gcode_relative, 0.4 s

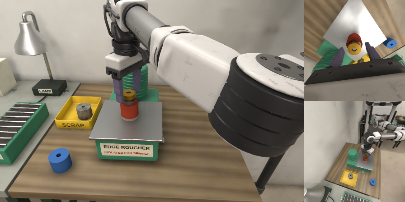R 705 -81 187, 0 0 -100, 54 84 0, 65. Base. Camera 636 405 480, 0 -84 -55, -100 -1 2

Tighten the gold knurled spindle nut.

G91 G1 X-8.1 Y1.8 Z52.6 A0.0 B0.0 C0.0 S89.5
